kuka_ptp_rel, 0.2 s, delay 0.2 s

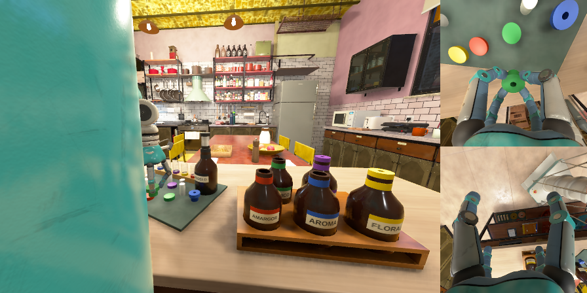R joints 81 87 -49 133 116 -99 -22, 306 -297 304, 0 0 -100, 0 100 0, 126, tips 0 -73 123, 72 0 123, 0 72 123, -72 0 123. L joints 35 131 -84 135 -87 36 5, 161 531 91, 0 0 -100, 99 -13 0, 29, tips 0 21 121, 22 0 122, 0 -22 122, -21 0 122. Torso joints 447. Base. Head 59 12. Camera 124 80 295, 51 84 -20, 86 -52 0

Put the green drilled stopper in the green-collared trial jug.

L: PTP_REL {A1 2.08, A2 -2.92, A3 9.03, A4 -0.33, A5 2.95, A6 8.07, A7 5.58}
L: GRIP(14.5)
